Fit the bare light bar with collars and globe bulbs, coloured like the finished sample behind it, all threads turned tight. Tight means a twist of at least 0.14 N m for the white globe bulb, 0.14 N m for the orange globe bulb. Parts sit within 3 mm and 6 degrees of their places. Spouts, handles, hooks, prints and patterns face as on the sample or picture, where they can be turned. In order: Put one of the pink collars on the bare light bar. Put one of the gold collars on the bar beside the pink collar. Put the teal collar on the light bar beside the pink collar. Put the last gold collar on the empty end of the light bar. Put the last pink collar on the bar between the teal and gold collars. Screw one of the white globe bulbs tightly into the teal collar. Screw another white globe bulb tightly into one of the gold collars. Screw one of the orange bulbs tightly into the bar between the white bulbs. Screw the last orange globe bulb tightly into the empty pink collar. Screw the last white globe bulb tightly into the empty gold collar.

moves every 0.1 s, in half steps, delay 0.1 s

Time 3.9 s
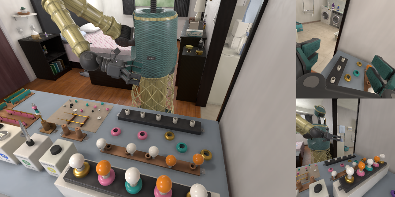C538 R491583409596526496496500400112e373501489

hold
R500496500
R500488500e500488500
R502476500e500474498
R502464502e500462498
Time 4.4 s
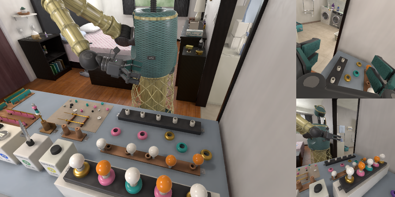C538 R490581409597526496496500400112e373500490

R502456502e500456502
R502446500e501452506
R500448500e503454506
R500458500e500458502
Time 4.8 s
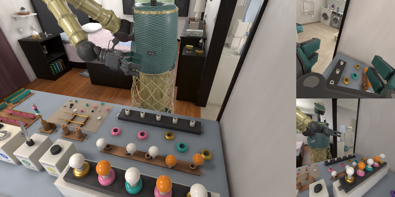C538 R491571409597526496496500400112e373491490

R502462500e500462498
R502460500e500460498
R500458500e500458500
R500458502e500458500
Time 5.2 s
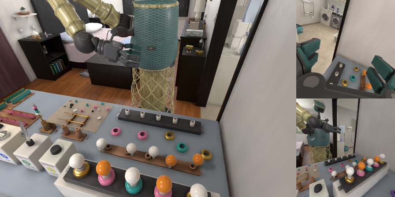C538 R490561409597526496496500400112e373480490

R502458502e500458500
R502458500e500460500
R502460500e500460500
R500462500e500462498
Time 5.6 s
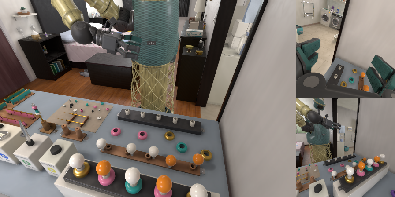C538 R491553409596526496496500400112e373473490

R500462500e500460498
R502458500e500458500
R502460500e500460500
R502464502e500462498
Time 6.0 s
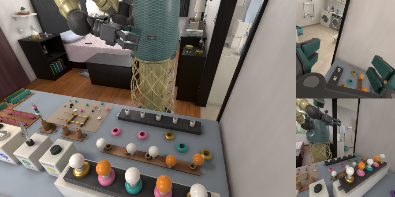C538 R491543409596526496496500400112e373462490

R500474502e497468494
R500486500e497482494
hold
hold
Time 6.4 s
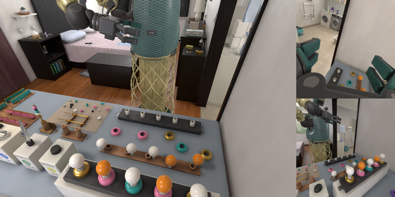C538 R491540409596526497496500400112e373458489

hold
hold
hold
R502498500 B500500505
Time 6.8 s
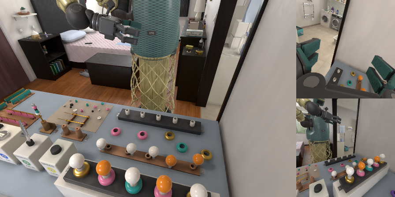C538 R490540409596526496496500400112e373458489

B500500518
B500500533
B500500538
B500500530
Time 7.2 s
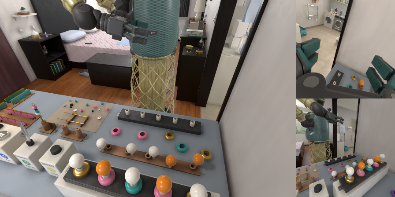C538 R501540408597526503503500400112e377458482

R502498502 B500500514
R495498505
hold
hold
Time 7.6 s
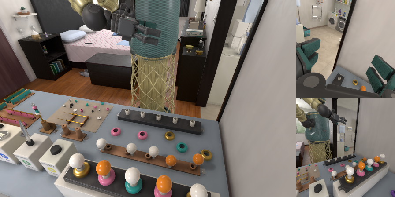C538 R507540408596526507507499400112e382458475

hold
R504498499
hold
hold
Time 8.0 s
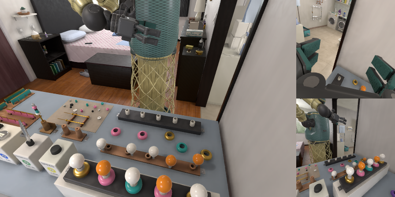C538 R507540407596526507507500400112e382458475

hold
hold
hold
R502502500
